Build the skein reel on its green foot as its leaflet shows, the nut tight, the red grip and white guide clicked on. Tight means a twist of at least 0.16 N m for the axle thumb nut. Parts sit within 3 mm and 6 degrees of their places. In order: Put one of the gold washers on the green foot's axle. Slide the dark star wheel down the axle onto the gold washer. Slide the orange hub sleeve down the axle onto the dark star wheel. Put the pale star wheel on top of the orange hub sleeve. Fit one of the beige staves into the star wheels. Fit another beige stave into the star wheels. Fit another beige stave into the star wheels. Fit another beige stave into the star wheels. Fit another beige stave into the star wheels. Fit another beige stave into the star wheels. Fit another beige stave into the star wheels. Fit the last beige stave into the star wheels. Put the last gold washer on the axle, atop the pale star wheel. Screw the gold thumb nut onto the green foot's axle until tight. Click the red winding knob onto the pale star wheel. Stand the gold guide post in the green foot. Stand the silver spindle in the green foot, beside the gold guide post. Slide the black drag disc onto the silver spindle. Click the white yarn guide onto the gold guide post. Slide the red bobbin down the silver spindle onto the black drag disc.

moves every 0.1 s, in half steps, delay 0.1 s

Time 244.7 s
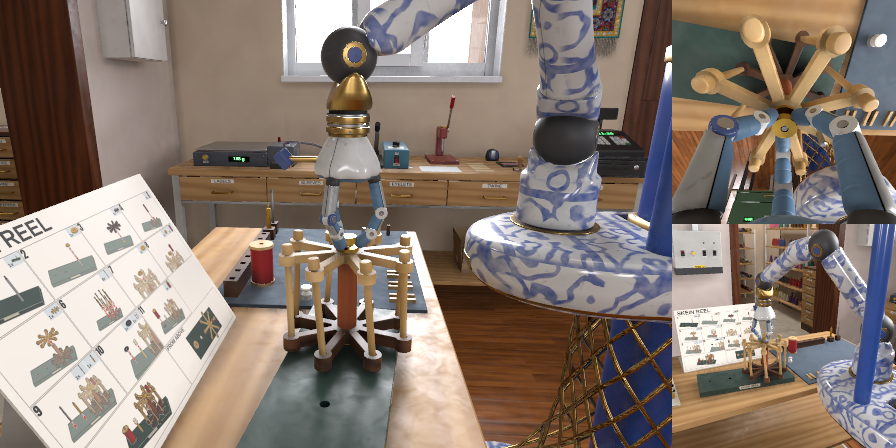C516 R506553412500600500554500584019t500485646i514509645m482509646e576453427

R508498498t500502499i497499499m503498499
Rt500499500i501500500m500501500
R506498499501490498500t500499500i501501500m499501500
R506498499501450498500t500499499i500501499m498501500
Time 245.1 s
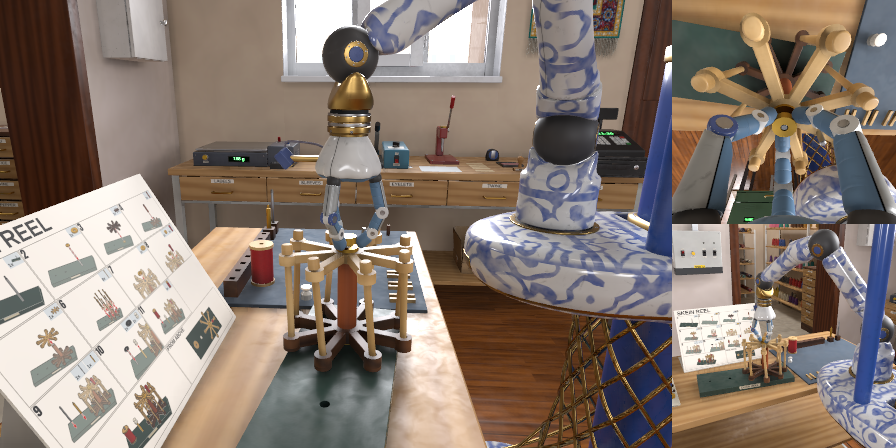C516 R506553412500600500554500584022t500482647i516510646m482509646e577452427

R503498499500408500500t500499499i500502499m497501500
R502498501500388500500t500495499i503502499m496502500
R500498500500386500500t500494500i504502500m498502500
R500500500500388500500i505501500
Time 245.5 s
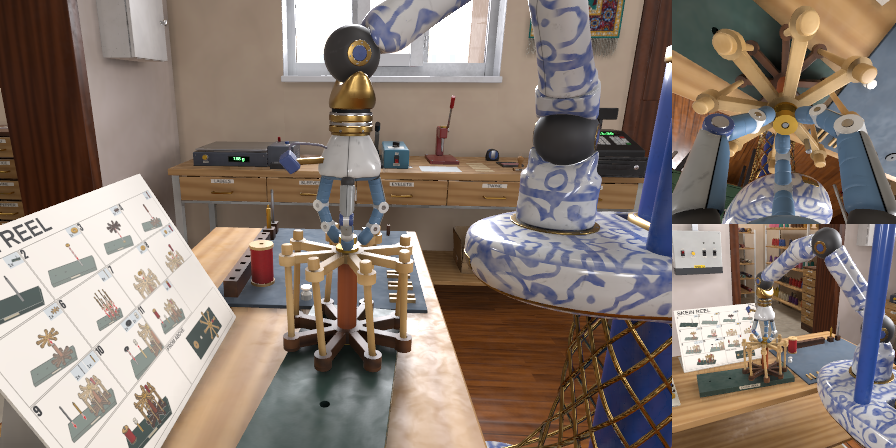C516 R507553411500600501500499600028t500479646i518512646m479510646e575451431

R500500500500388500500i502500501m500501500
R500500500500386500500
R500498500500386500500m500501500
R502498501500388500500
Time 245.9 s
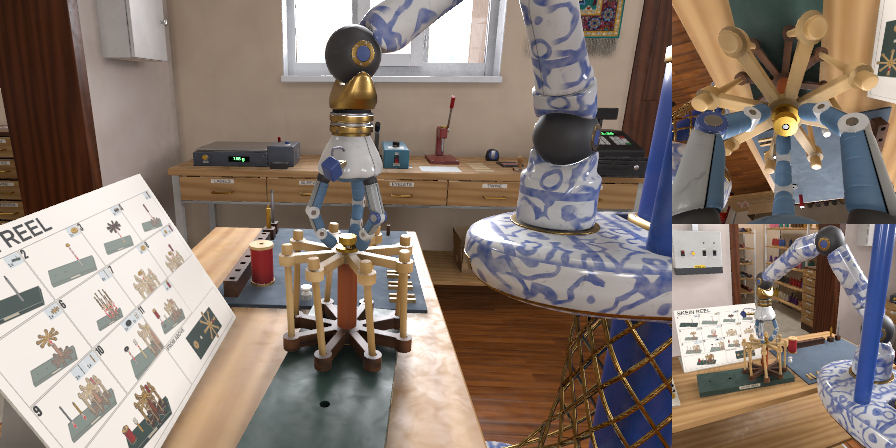C516 R507553411500600500432500574035t500475646i522513646m478512646e573449436

R501500503500388500500
R499500502502388501500
R500500500502388501500
R501500498500388500500
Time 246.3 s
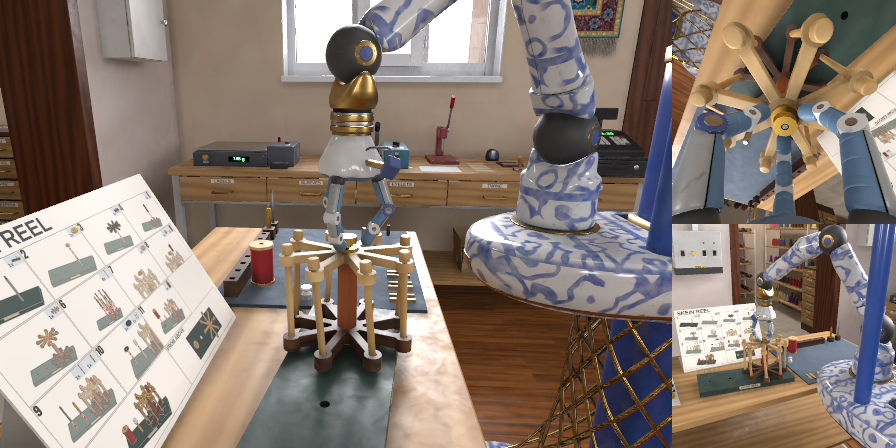C516 R507552411499600500401499487035t500475646i522513647m478513646e571449441

R500500500501388498500e492500514
R499500502501386498500
R500500500500386500500
R500498500500388500500
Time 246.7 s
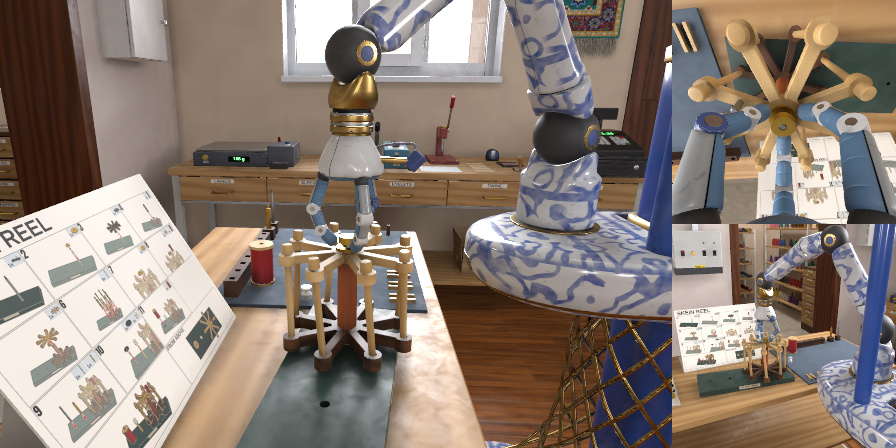C516 R507553411500600500445500417035t500475646i522513647m478513646e569449445

R500498500502388501500
R500500500500388500500
R500500500500388500500
R500500500500388500500
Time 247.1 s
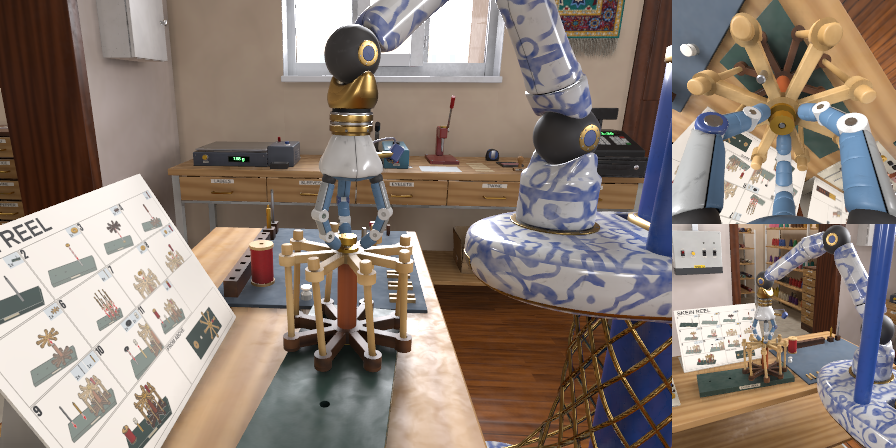C516 R507552411500600500525500403035t500475646i522513647m478513646e566449449

R500500500500388500500
R500500500500386500500
R499500502502386501500
R499500502502388501500e492502514
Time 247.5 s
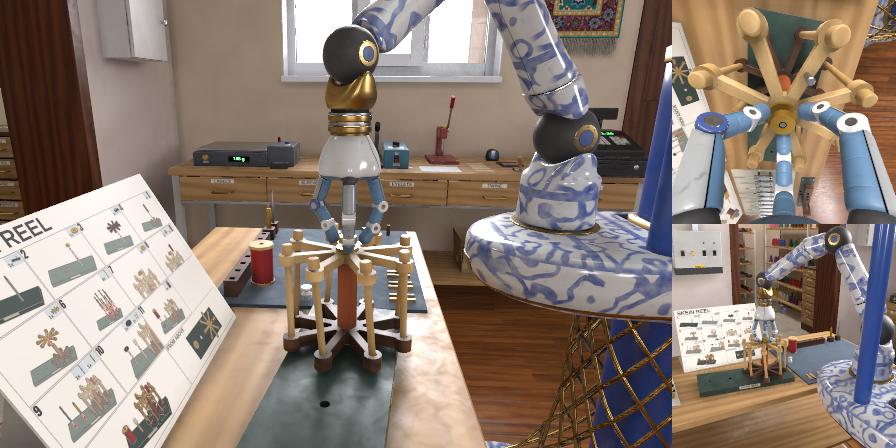C516 R507553411501600500590499456035t500475646i522513647m478513646e563450454

R500500500500388500500
R502498501500388500500
R502498501500394500500e482510533
R500500500500434500500
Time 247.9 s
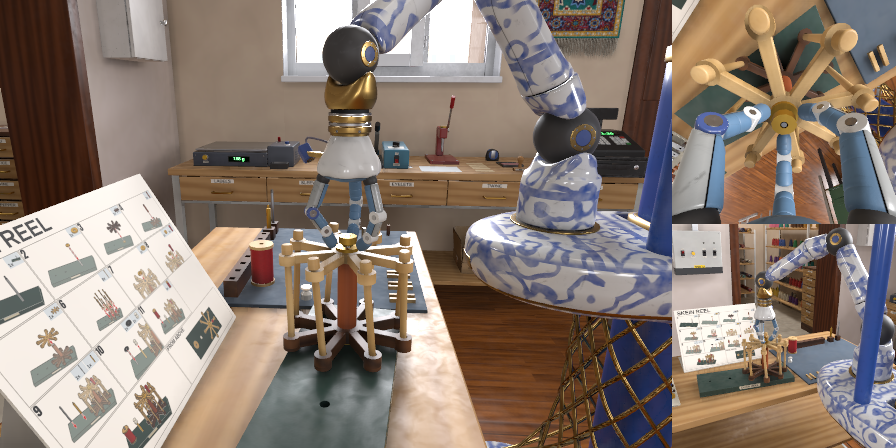C516 R507552411501600501593499538035t500475646i522513647m478513646e561451458

hold
hold
hold
Rt500502500i498499500m502499500
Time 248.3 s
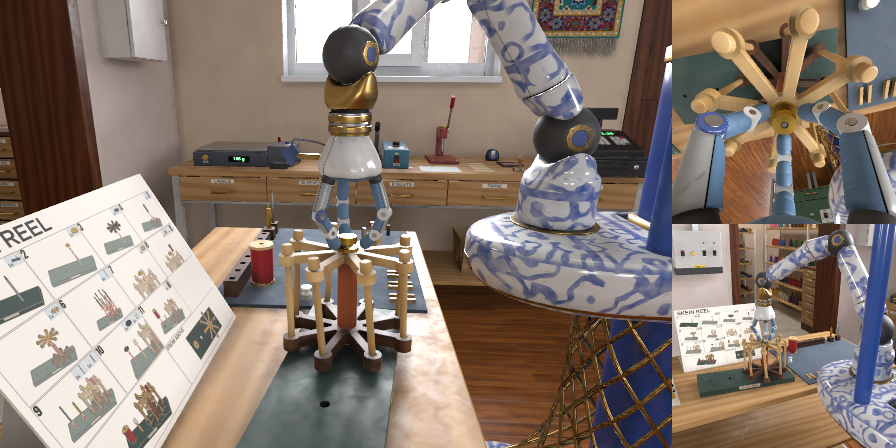C516 R507553411501600501578499563035t500475646i522513647m478513646e559452461

Rt500504500i496497500m504498500e497502508
Rm504498500
Rt500504500i496497500m504498500
Rt500504500i496498500m504498500
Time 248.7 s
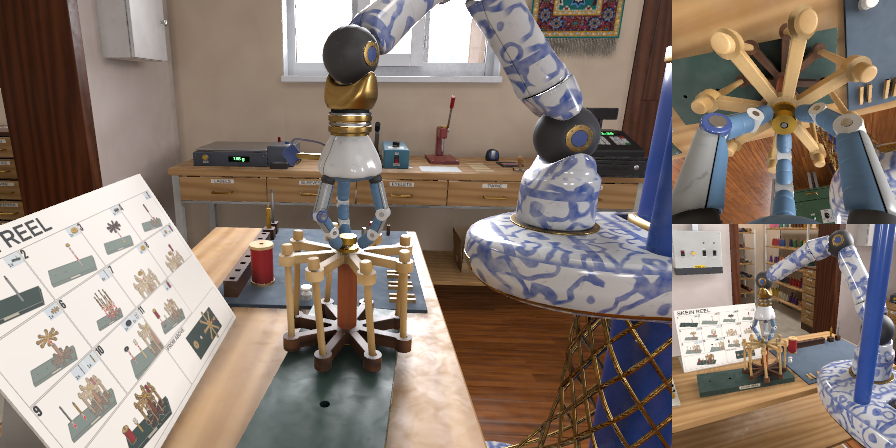C516 R507552411500600501578499563027t500478646i519511647m482511646e558452462

Rt500504500i496498500m504498500
Rt500499500i500500499m504497500
Rt500507497i489494495m510494495
Rt500515492i480488488m519489488
Rt500516492i479488488m519489488
R500500500500502500500t500515493
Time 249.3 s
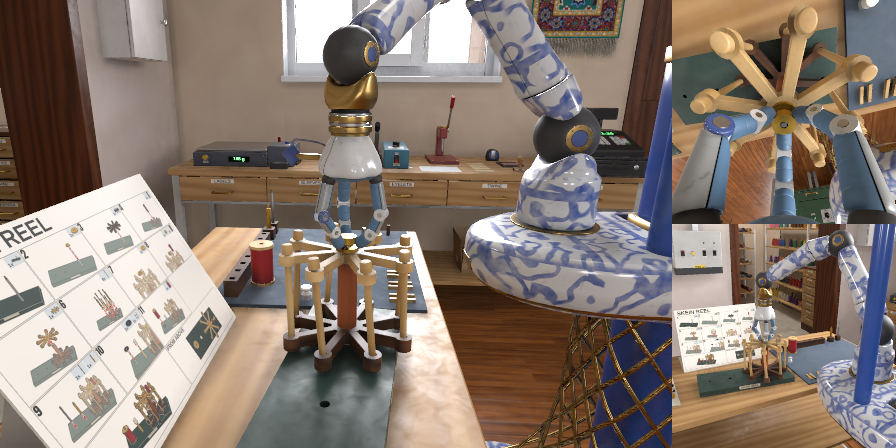C516 R507553411501600501578499563020t500481646i516509646m485509646e558452462

R500498500500516500500e496502507
R500498500500530500500
R500500500498538499500
R500498500500540500500
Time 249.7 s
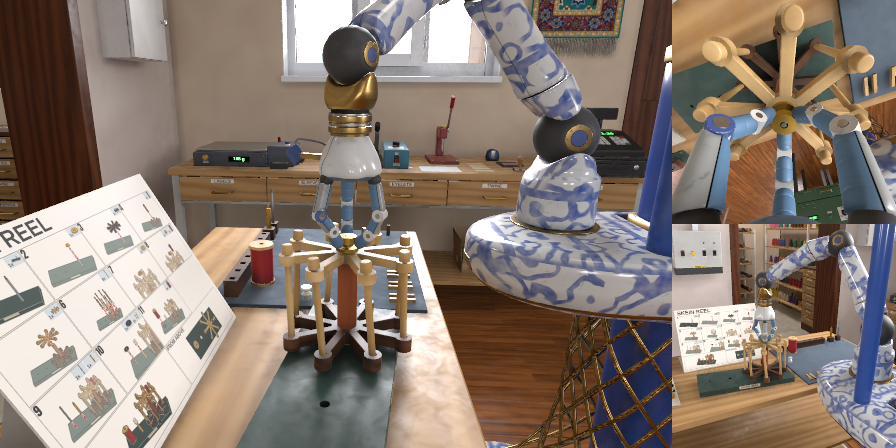C516 R507553411501600500587499550020t500482646i516509646m485509646e558452462

R500498500500540500500
R500498500500540500500
R500498500500540500500
R500498500500540500500
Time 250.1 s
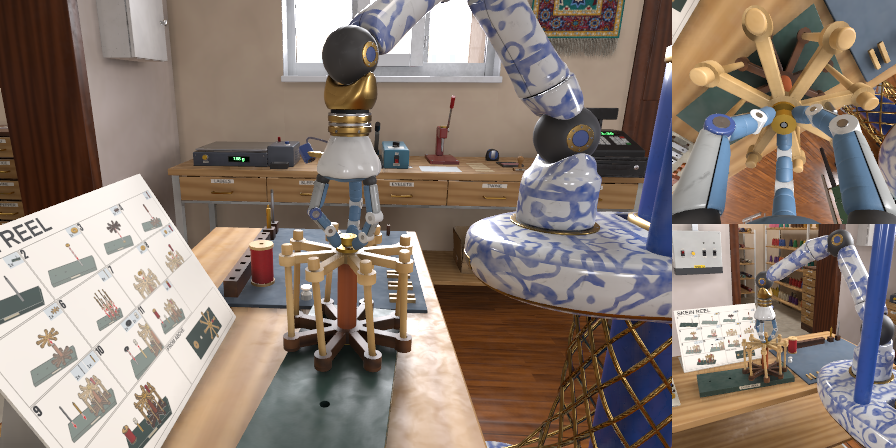C516 R507553411501600500597499525020t500482646i516509646m486509646e559452460

R501498503500540500500
R502498501500538500500
R502498501500538500500
R502498501500540500500i481489489m517489489
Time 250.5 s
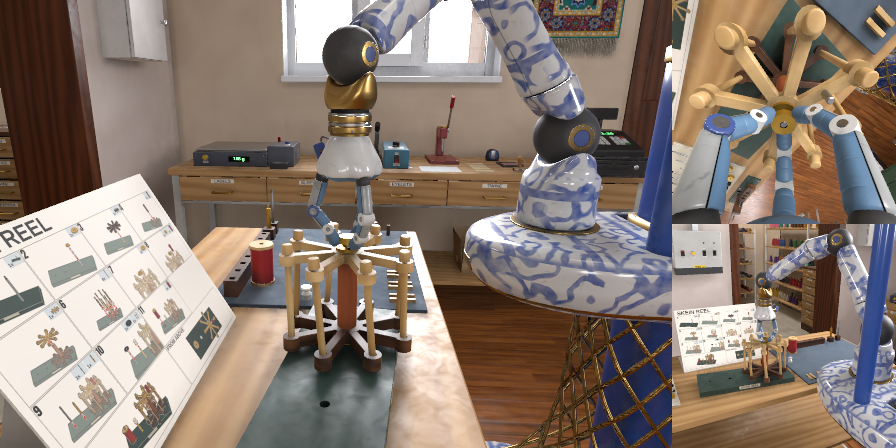C516 R507553411501600500600499492020t500481646i516509646m485509646e560451459

R502498501500540500500t500516492i480488488m519488488
R502498501500538500500t500518491i478487486m521487486
R501498503500540500500t500520489i475486483m524486483
R502498501500540500500t500521488i474485482m525485482
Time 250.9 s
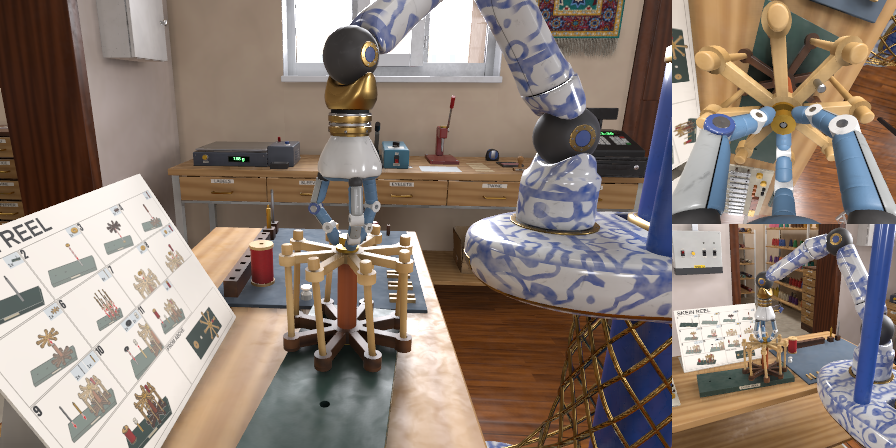C516 R507553411500600500593500463019t500481646i516509646m485508646e561450457

R502498501500540500500i475485483
R502498501500538500500
R502498501500538500500
R502498501500540500500
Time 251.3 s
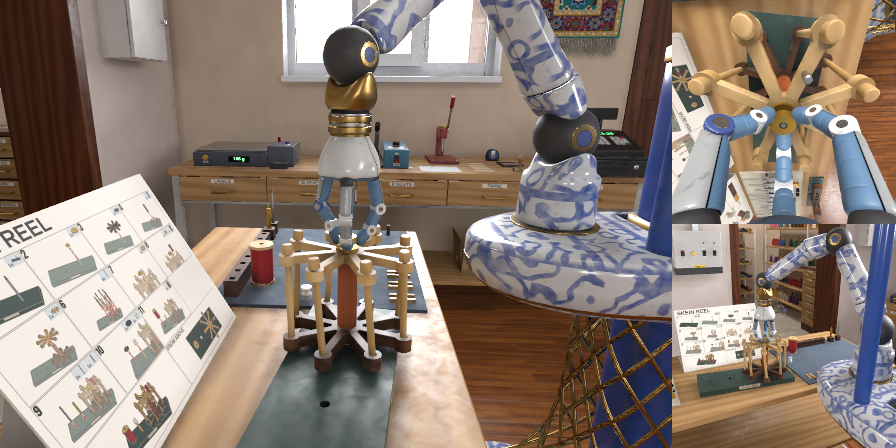C516 R507553411500600500578500437019t500482646i515509646m485508646e562450456

R502498501500540500500
R502498501500540500500
R502498501498540499500
R502498501500536500500
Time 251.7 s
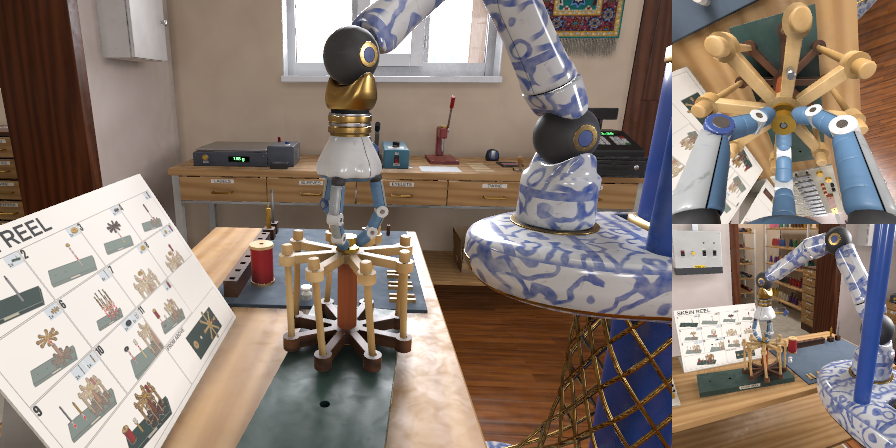C516 R507553411500600500555500417019t500482646i515509646m485508646e563450454

R503498502500522500500
Rt500521489i476483483
hold
hold
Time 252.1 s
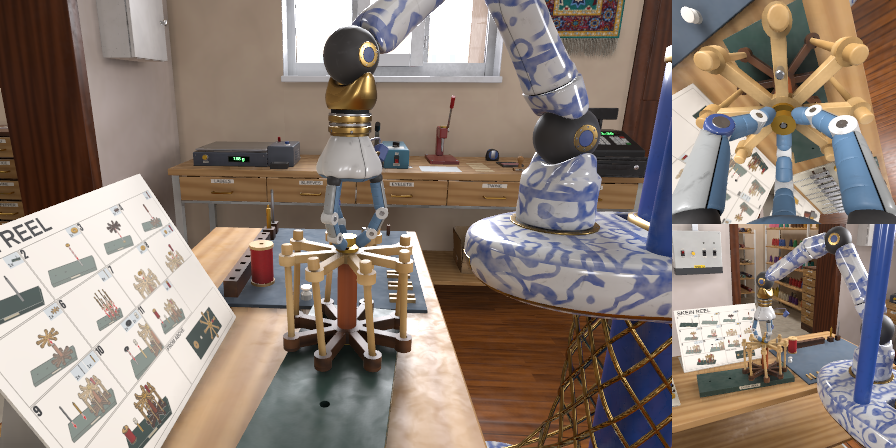C516 R507553411500600499543499410019t500482646i515509646m485509646e564449453

R502498501500500500500
hold
hold
hold
R500500500500500500500
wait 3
R502498501t500515493i483487489m518488488
R503498502t500504498i495496497m506496497
Rt500499500i501500500m500501500
R502498501500492500500t500499500i501501500m500501500
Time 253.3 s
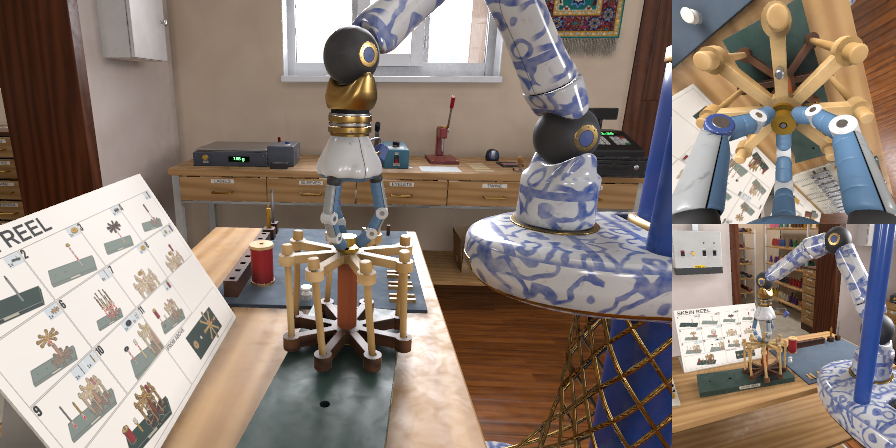C516 R507553411500600499543499410019t500481646i515509646m485508646e564449453

R502498501500458500500t500499500i501501500m500501500
R502498501500424500500t500498500i502501500m499501500
R502498501502406501500t500497499i503501499m497502499
R500500500502404501500t500497499i503501500
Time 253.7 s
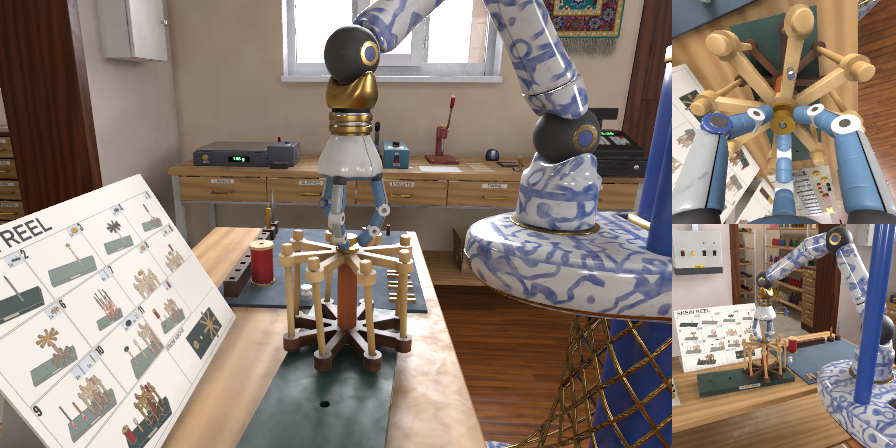C516 R507552411500600499568499426025t500478646i517510646m483510647e563450455

R500500500500404500500i502501500m499501500
R500500500500406500500t500500501i502501501m498501501
R500500500500406500500t500500501m498501501
R500500500500404500500m498501500
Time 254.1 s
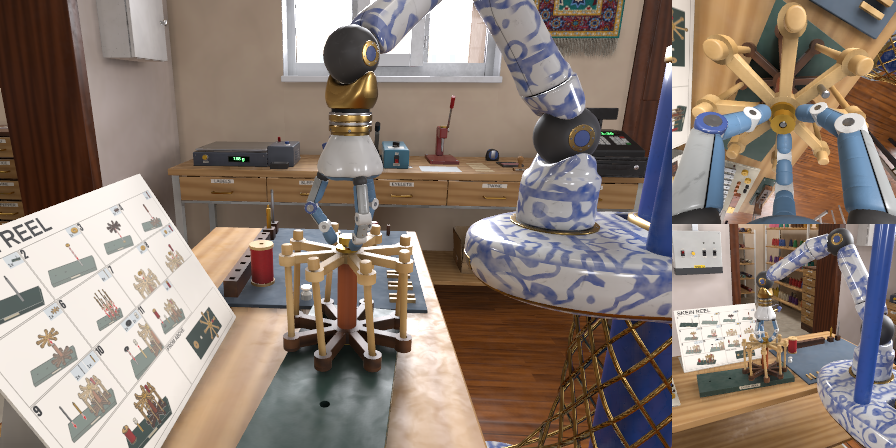C516 R507552411500600500599500490031t500476646i520511646m481512646e560451459

R499500502500404500500i501501500
R499498502500412500500t500499500
R500498500500446500500
R501500498500480500500
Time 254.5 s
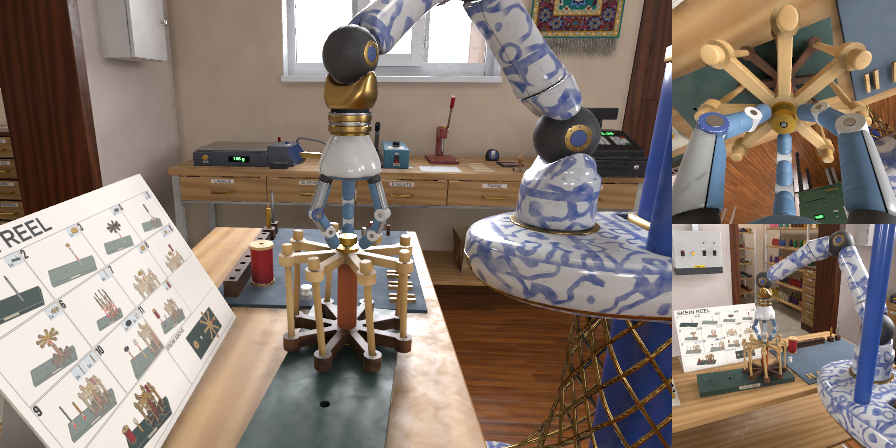C516 R507552411501600500583499556033t500476646i521512647m479513646e557453463

hold
hold
Rt500502500i498499500m502499500
Rt500504500i496498500m504498500e496502507
Rt500504500
